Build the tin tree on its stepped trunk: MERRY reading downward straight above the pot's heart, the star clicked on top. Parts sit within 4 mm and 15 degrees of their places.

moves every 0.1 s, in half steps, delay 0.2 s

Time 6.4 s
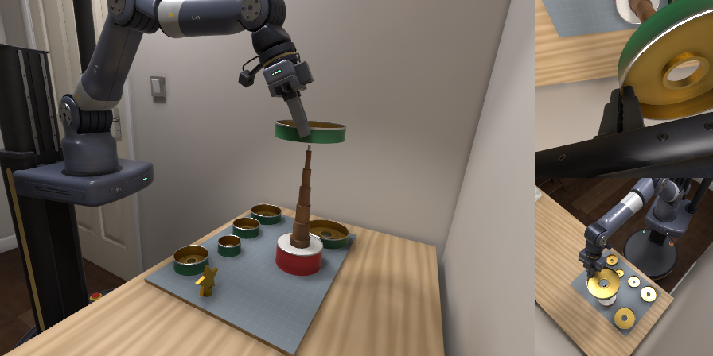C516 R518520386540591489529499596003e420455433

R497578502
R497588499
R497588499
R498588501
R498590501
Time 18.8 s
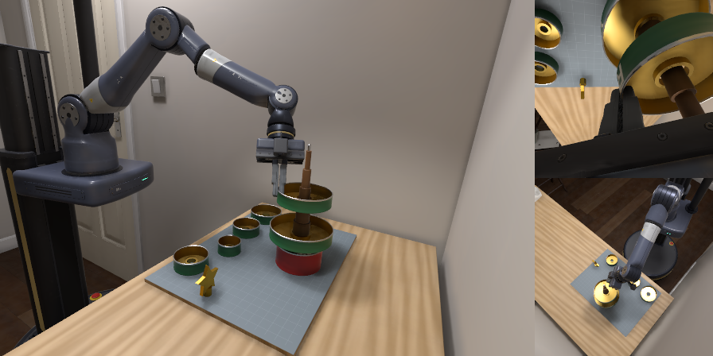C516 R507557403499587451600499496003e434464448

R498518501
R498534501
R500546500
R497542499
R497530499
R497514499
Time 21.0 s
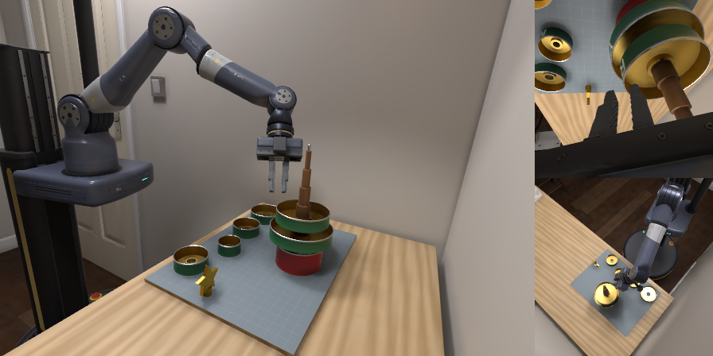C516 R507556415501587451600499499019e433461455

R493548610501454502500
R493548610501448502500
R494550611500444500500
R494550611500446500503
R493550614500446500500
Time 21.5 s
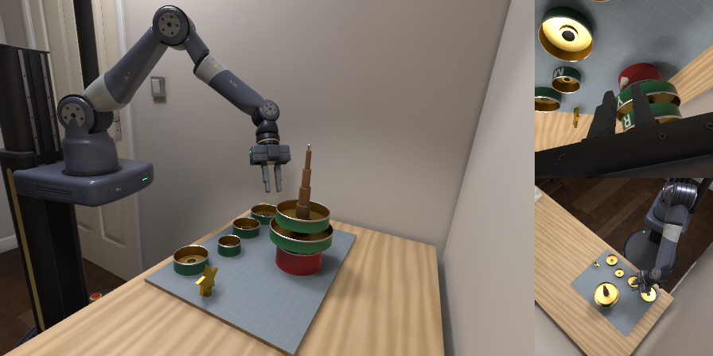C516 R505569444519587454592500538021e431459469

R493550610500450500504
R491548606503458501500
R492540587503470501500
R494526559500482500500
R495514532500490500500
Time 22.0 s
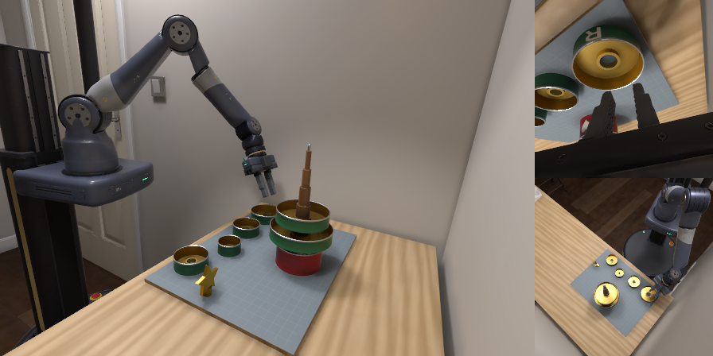C516 R503582474537587468566500575025e432462482

R498504513
hold
hold
hold
hold
hold
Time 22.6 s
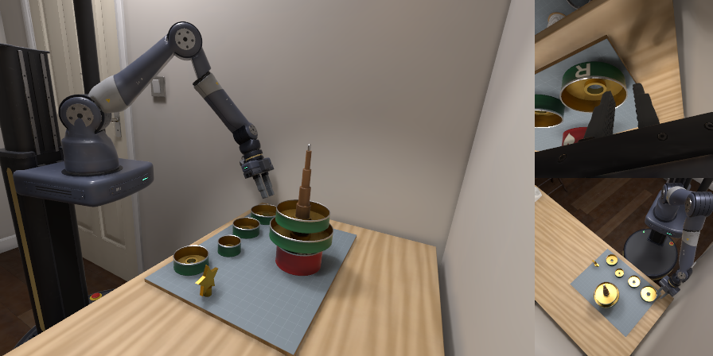C516 R502585480539587470561500579025e433464484

R498498497
hold
R498498497
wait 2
R508506491
R518514483
R526530476
R527540475
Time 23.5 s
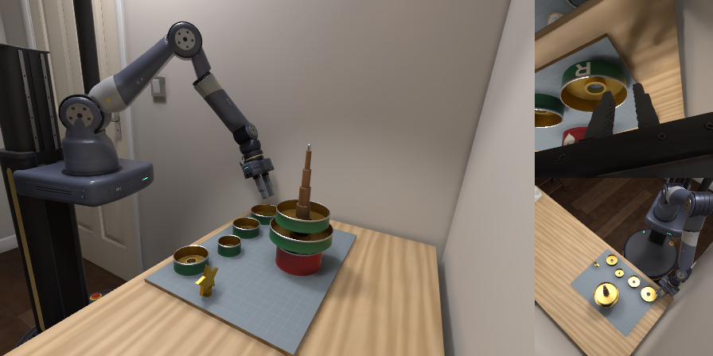C516 R504586478539587470561500579025e434466483

R520538482
R510528490502500499475
R503516494
hold
hold
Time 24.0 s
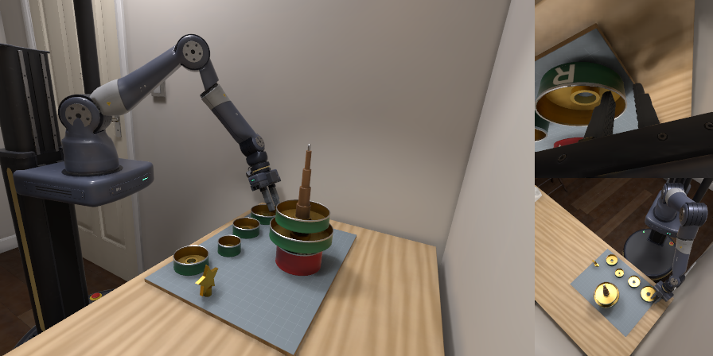C516 R509596474539587470562499579015e440473481

hold
hold
R497494499
R497480499
R499462498
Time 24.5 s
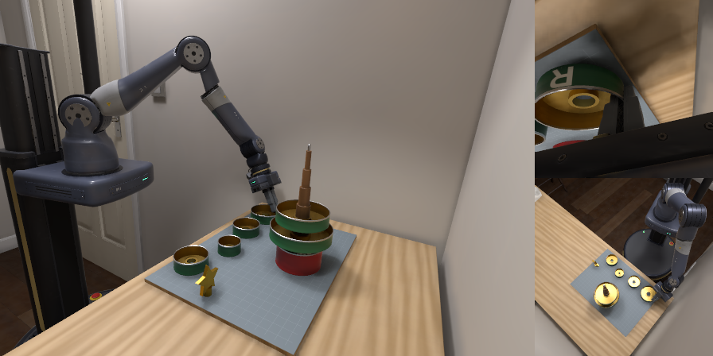C516 R509596474539587470561499579004e440473481

R501436493
R503414485500498500500
R505394472500496500500
R508388461500494500500
R510384453500492500500
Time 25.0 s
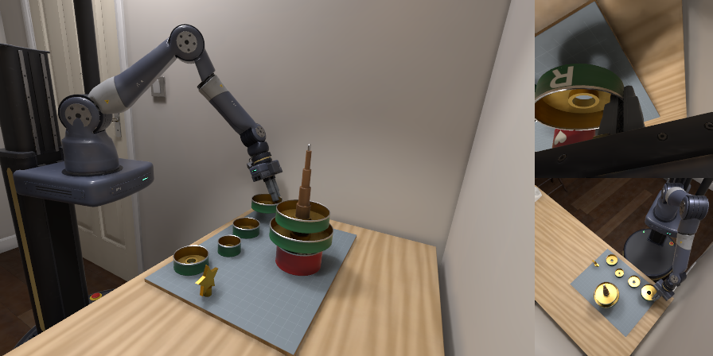C516 R510580472539587471560499580004e432461477

R514384451500490500500
R514386448498490501500
R514388444498490501500
R515392441500490500500
R516396436500488500500
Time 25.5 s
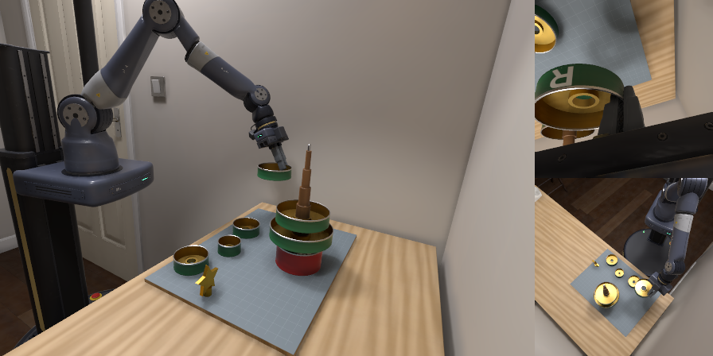C516 R515546458542587475553499585004e419448468

R519400427499488498500
R520410422499490498500
R523422411500490500500
R528438399500490500500
R528468395500492500500
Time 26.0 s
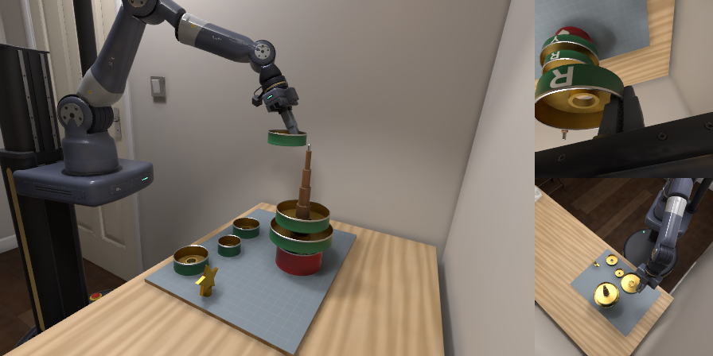C516 R521523441545587479545499590004e414444459

R527492397497494499500
R519506423497496499500
R512510452
R504506479
hold
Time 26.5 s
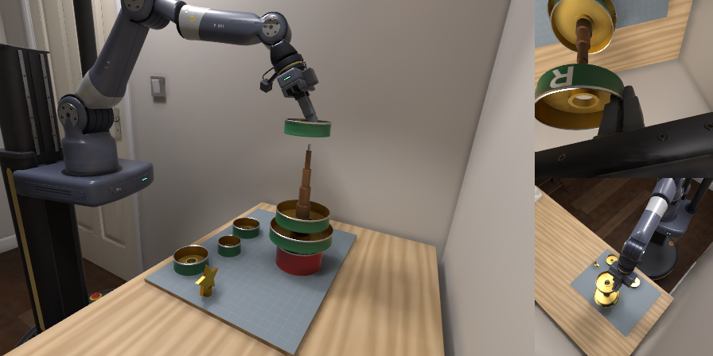C516 R528518416546587482539499592004e421451448

hold
hold
R497498499
R497508499502500499500
R497526499
R499552498
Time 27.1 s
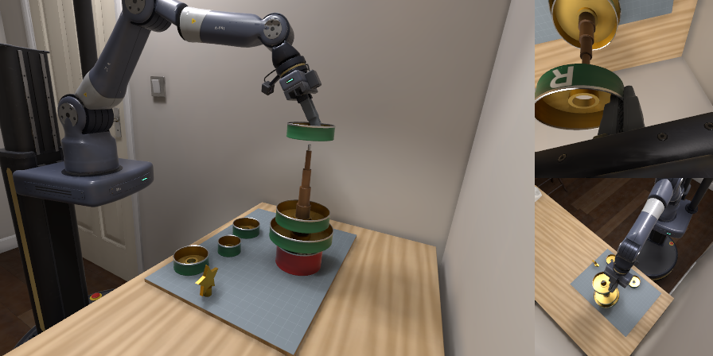C516 R528520415546587482539499592004e421451448

R499578498
R497590499
R497590499
R498574501
R498552501
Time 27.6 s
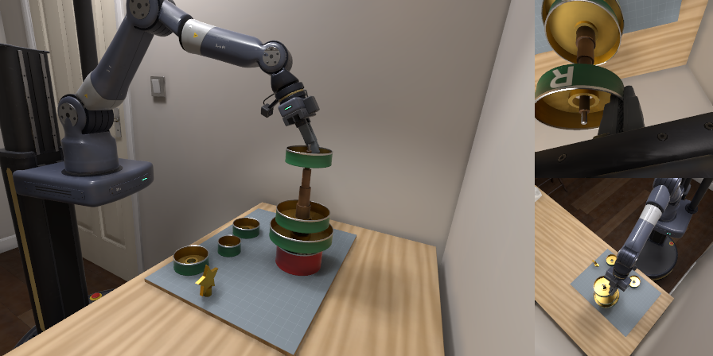C516 R528538414546587482539498592004e426456446

R496536500
R496544500
R497548499
R497540499
R497524499
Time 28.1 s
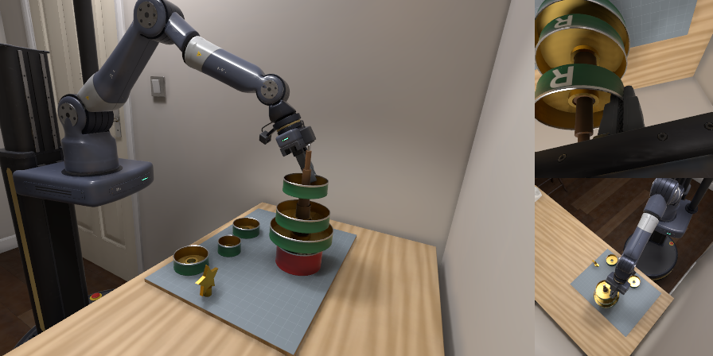C516 R528553415546587482539498592004e430460445

R497508499
hold
hold
R497500499501500502514
hold
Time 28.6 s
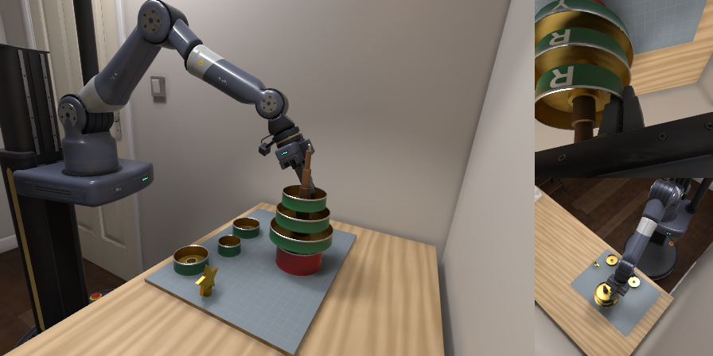C516 R528557415546587482539498592004e431462445

hold
hold
R494490501
R489478504
R479460507
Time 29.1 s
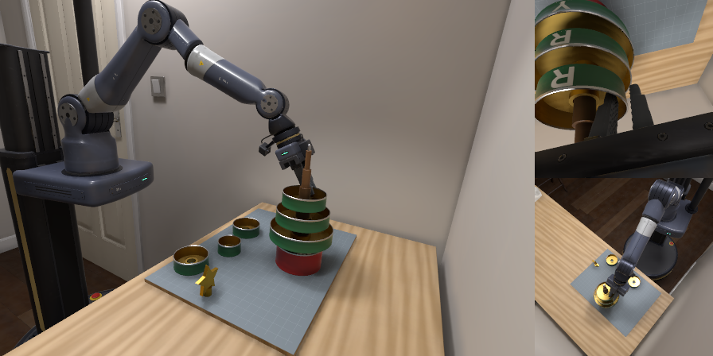C516 R528557414545587482539498592018e431461445

R468442513
R458444510500498500504
R448462502
R432492490501492502511
R412520478502484503500
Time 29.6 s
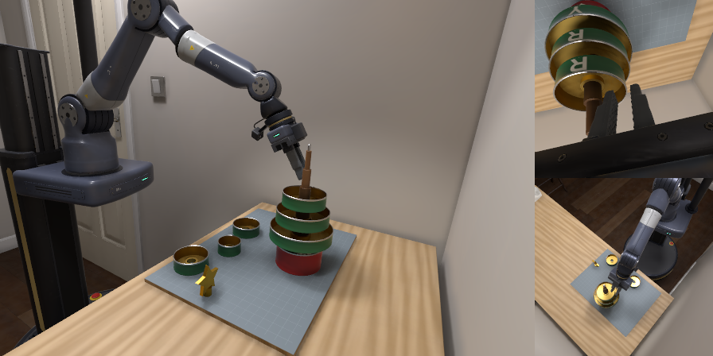C516 R519545416546587483538499592022e421451447

R397540468503478505514
R396552467501474506500
R398558466499470507516
R400560465500466509500
R402560465500466509516
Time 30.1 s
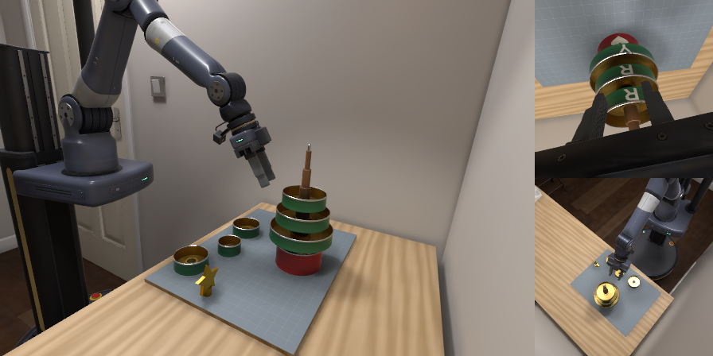C516 R496554409545589492521498598049e411446441

R400564465500464509500
R402562465499466510515
R401564464498468508500
R402564465498470508514
R406562463498474508500
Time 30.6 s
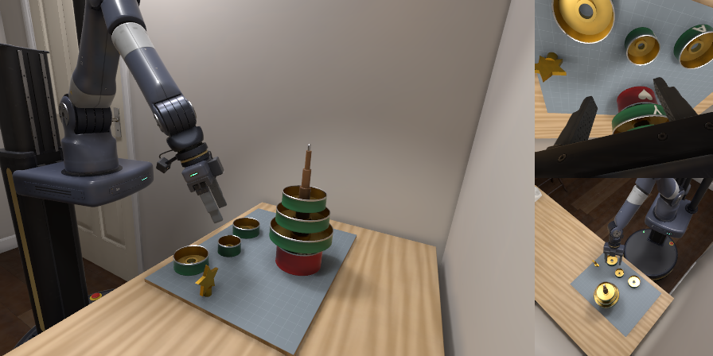C516 R469571400538592505490499600081e407449427

R424548472498482505506
R448534481499490503500
R472518491498494501500
R488508495
R497500499
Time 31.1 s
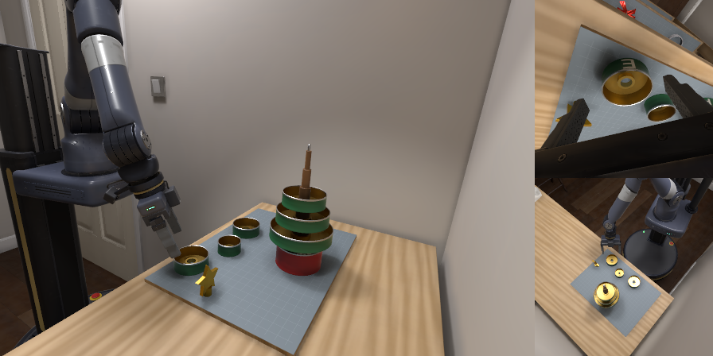C516 R450584392533594511473499596096e404454416

hold
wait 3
R501500502
hold
R499500503
hold
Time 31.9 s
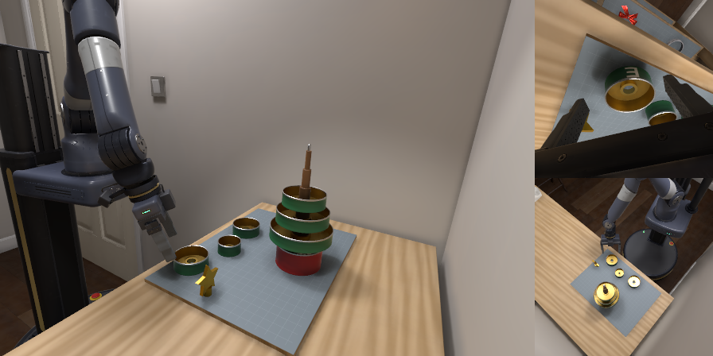C516 R449585392533594510472499596096e404454416

hold
R515502506
R531510510
R540526514
R540538514
R530538508
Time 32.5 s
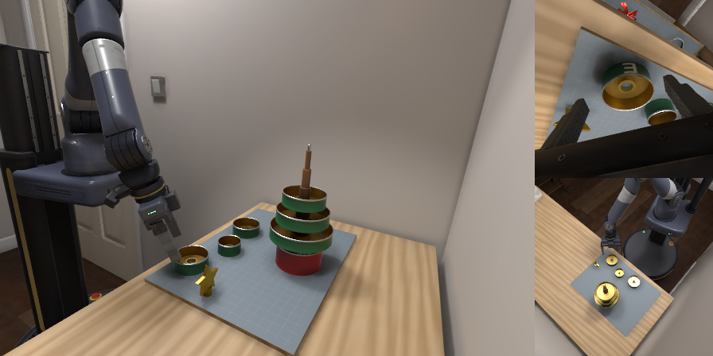C516 R454587393533594510472499596096e408457416

R517532506500500500460
R506518503500500500460
R501506502500500500460
R498500501500500500460
R497498499500500500460
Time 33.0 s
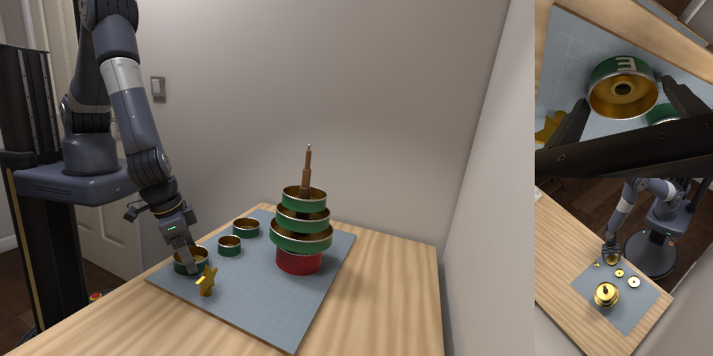C516 R459595395532594510472499596083e414462415

R498498501500500500490
R500496500500500500490
R500482500500500500490
R500462500
R505438502500502500500
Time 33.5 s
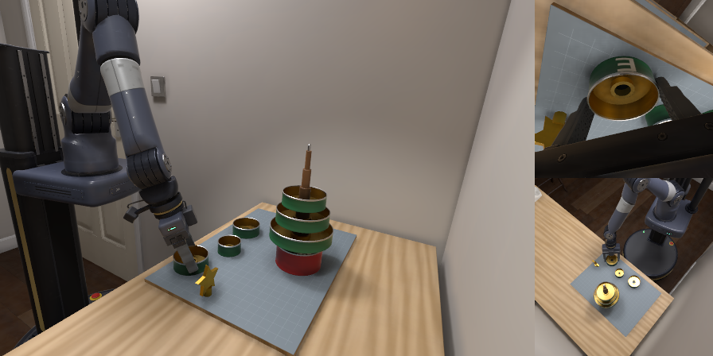C516 R459593395532594511472499596078e413461415

R516418505500504500500
R533404506500506500500
R549396505500510500500
R556392505500514500500
R559390506502516499500
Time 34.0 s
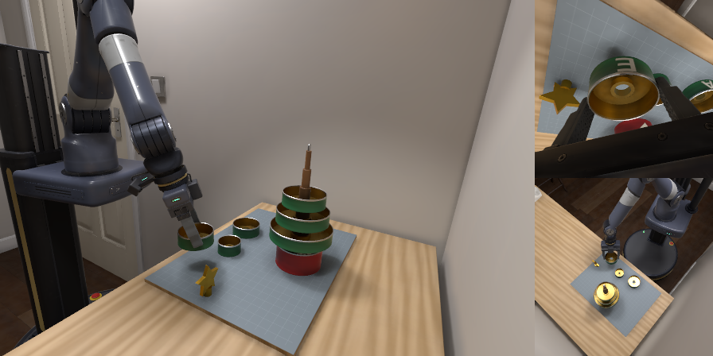C516 R465574396532594509476499597078e407449426

R559394508502516499500
R562394509500516500500
R564396508499518498500
R568400507499520498500
R574404509500518500500
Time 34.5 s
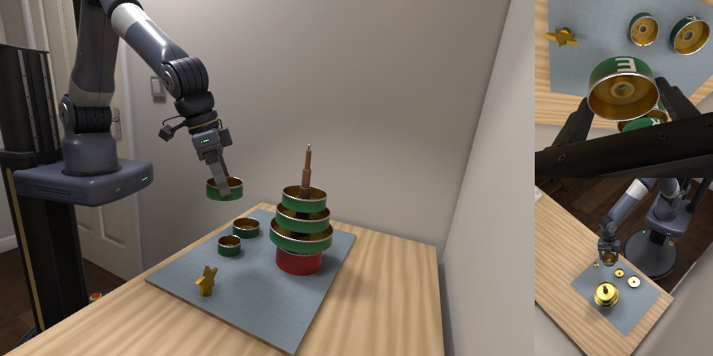C516 R482545398533594504491499600078e403443437

R578408511502518499500
R585416512502518499500
R592430512500514500500
R597456514500512500500
R597478517499510498500
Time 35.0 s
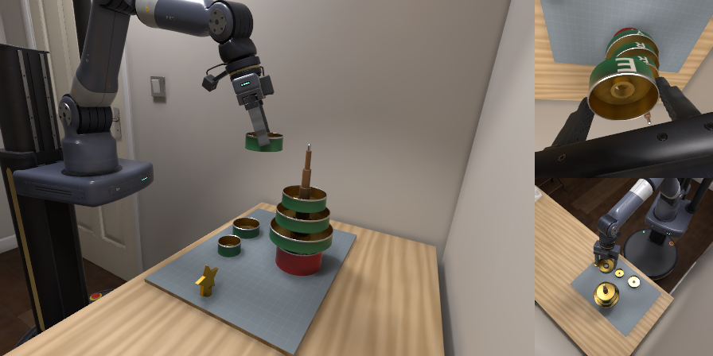C516 R504521401533594499508499600078e412447440

R573500512499508498500
R545510507
R520508503
hold
hold
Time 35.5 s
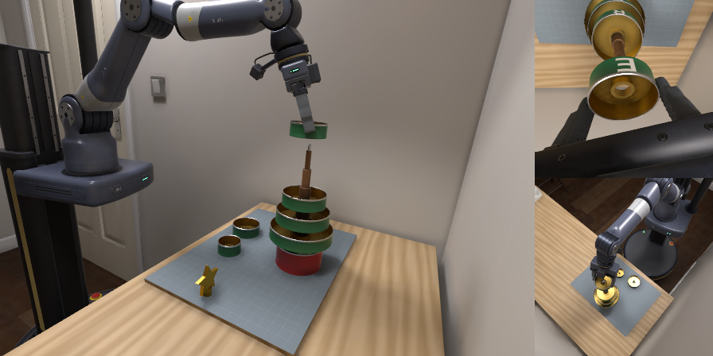C516 R523518404533594496515499599078e425458439

hold
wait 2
R496498500
hold
hold
R497500499
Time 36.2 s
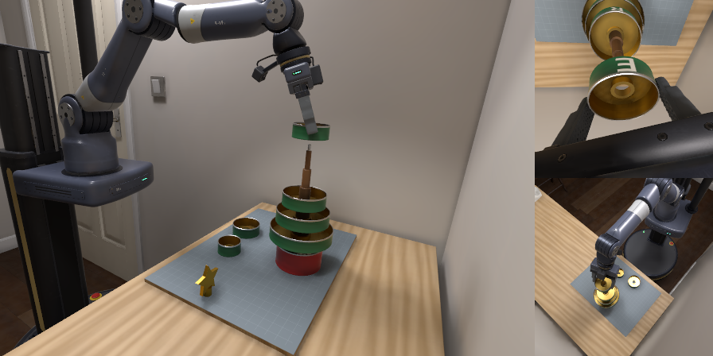C516 R523518404533594496514499599078e425458439

hold
R498506501
R498520501
R498542501
R497564499
R497564499
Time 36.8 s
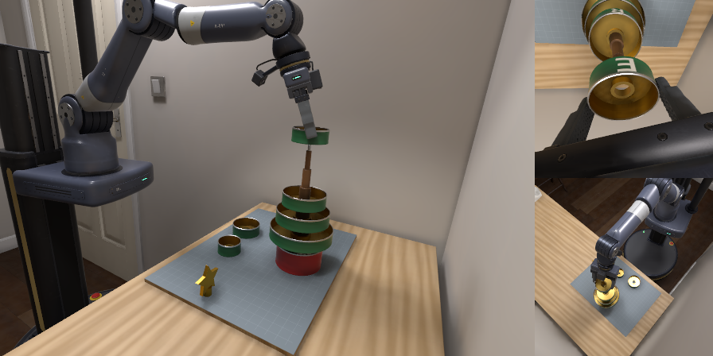C516 R523523404533594496514499599078e425458438

R498548501
R498528501
hold
hold
hold
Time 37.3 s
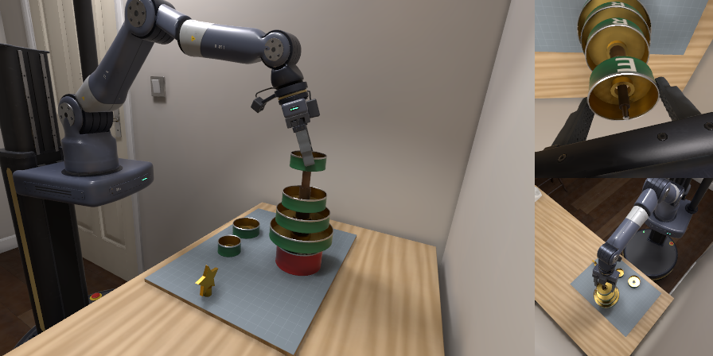C516 R523535404533594496514499599078e427460438

R497498499
R497500499
R498506501
R498516501
R498534501
R497546499
R497542499
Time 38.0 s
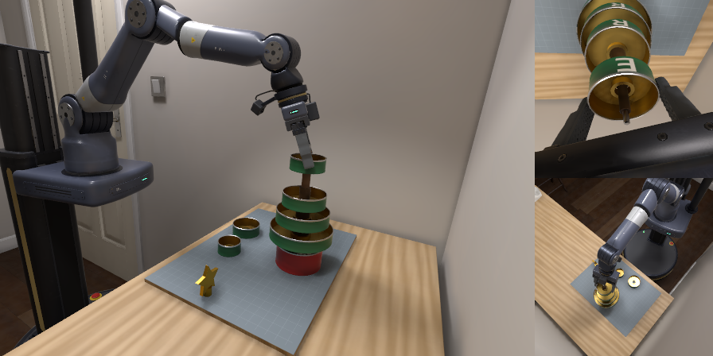C516 R523538404533594496514499599078e428461438

R497530499
R498516501
R498504501
hold
hold
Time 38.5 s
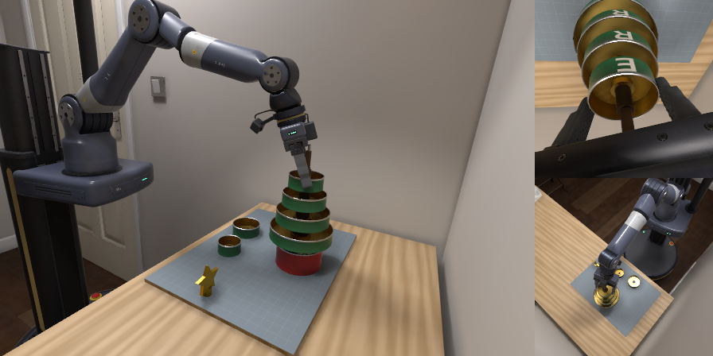C516 R523546404533594496515499599078e429463437

R497500499500500500516
hold
hold
R498496501
hold
hold
